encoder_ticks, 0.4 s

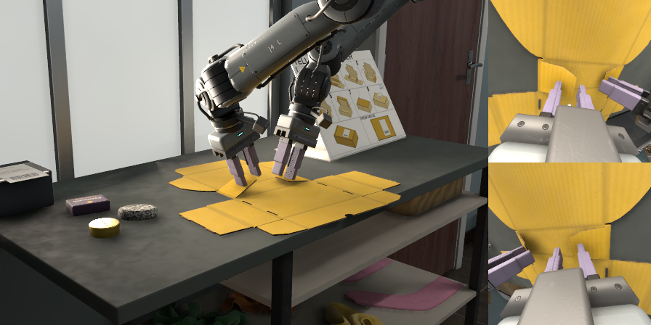R joints 34 8 -98 60 -28 -19 120, 294 66 29, -1 39 -92, 2 -92 -39, 32. L joints -12 -11 24 78 -41 -66 14, 288 177 41, 1 -38 -92, 2 -92 38, 32. Torso joints 768. Base. Camera -664 906 384, 77 -58 -25, -60 -80 1
2430,2139,935,2726,1727,1833,3416,32,1909,1924,2316,2931,1576,1300,2206,32,768,0,0,2048

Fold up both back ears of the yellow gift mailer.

2427,2137,933,2717,1733,1841,3411,32,1918,1937,2299,2887,1604,1334,2193,32,767,0,0,2048
